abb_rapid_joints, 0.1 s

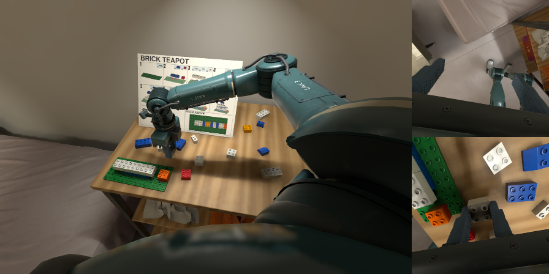R joints 80 42 -99 91 -98 75 17, 484 -207 55, 0 0 -100, 56 -83 0, 31. L joints 119 64 -107 96 103 -98 31, 452 362 297, 0 0 -100, 0 -100 0, 110. Torso joints 397. Base. Head -39 46. Camera 91 -51 545, 54 -44 -72, -63 -78 0
T_ROB_R: MoveAbsJ [79.7,41.8,-98.7,91.5,-98.0,74.8,17.0], vmax, fine, tool0;
T_ROB_R: g_MoveTo 30.6;
T_ROB_L: MoveAbsJ [118.8,63.8,-107.2,95.8,103.3,-97.6,31.0], vmax, fine, tool0;
T_ROB_L: g_MoveTo 110.0;
Set_torso [396.7];
Set_base [0.0,0.0,0.0];
Set_head [-39.0,46.1];

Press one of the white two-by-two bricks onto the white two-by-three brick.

T_ROB_R: MoveAbsJ [81.8,37.2,-97.3,92.7,-96.9,78.2,20.8], vmax, fine, tool0;
T_ROB_R: g_MoveTo 0.2;
Set_base [0.1,0.0,0.0];
Set_head [-38.8,46.1];
